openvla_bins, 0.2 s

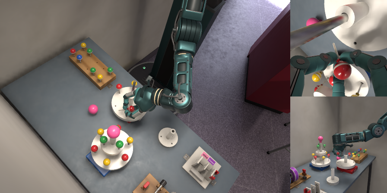R -69 52 856, -64 38 66, 61 77 15, 5, tips 0 -11 151, 11 6 150, -8 5 150. Camera 913, 15 -46 -87

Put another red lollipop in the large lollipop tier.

130 122 119 127 140 113 7 128 128 128 128 128 128 128 128 129
